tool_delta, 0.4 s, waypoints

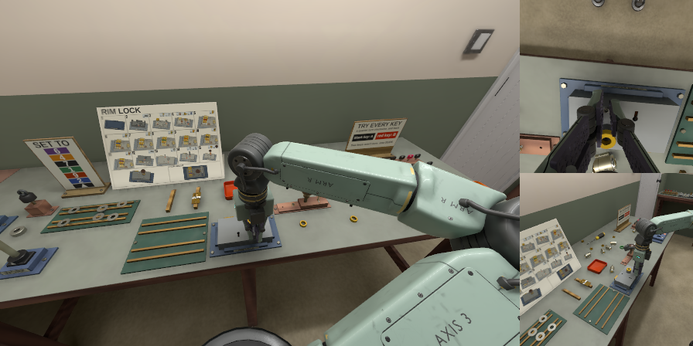R -15 436 297, 0 100 1, -97 0 -25, 7. Base. Camera 490, 0 61 79, 100 0 0

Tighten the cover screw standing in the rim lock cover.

R498505500500501612498 B500500500
